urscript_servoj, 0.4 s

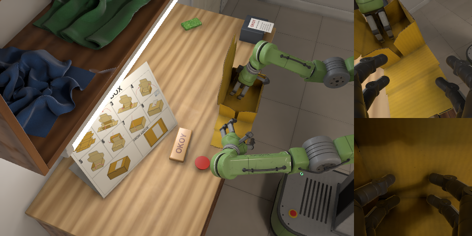R joints -20 7 47 60 36 -121 -34, 599 -33 883, 29 1 -96, -6 100 0, 46, tips 18 -32 146, 18 30 145, -18 29 146, -18 -28 146. L joints 28 9 58 27 128 -157 24, 523 214 929, 1 -88 -47, -84 25 -47, 84, tips 18 55 148, 18 -44 147, -18 -44 147, -18 44 147. Torso joints 680. Base. Camera 472 967 1999, 22 -55 -81, -92 -38 0
servoj([-0.3431, 0.1306, 0.8209, 1.0396, 0.6369, -2.1074, -0.5922]) # right
rq_move(163) # right
set_thumb([0.018, -0.032, 0.146]) # right
set_index([0.018, 0.030, 0.145]) # right
set_middle([-0.018, 0.029, 0.146]) # right
set_ring([-0.018, -0.028, 0.146]) # right
servoj([0.4920, 0.1566, 1.0040, 0.4690, 2.2287, -2.7357, 0.4232]) # left
rq_move(86) # left
set_thumb([0.018, 0.055, 0.148]) # left
set_index([0.018, -0.044, 0.147]) # left
set_middle([-0.018, -0.044, 0.147]) # left
set_ring([-0.018, 0.044, 0.147]) # left
set_torso([0.680])
set_base([0.000, 0.000, 0.0000])

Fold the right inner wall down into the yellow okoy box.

servoj([-0.3417, 0.1430, 0.7484, 1.0862, 0.6252, -2.0877, -0.6032]) # right
rq_move(203) # right
set_thumb([0.019, -0.023, 0.145]) # right
set_index([0.018, 0.021, 0.145]) # right
set_middle([-0.018, 0.021, 0.145]) # right
set_ring([-0.018, -0.021, 0.145]) # right
servoj([0.5245, 0.0311, 1.1614, 0.5492, 2.0985, -2.7139, 0.1207]) # left
rq_move(125) # left
set_thumb([0.018, 0.041, 0.147]) # left
set_index([0.018, -0.037, 0.147]) # left
set_middle([-0.018, -0.037, 0.147]) # left
set_ring([-0.018, 0.036, 0.147]) # left
set_torso([0.681])
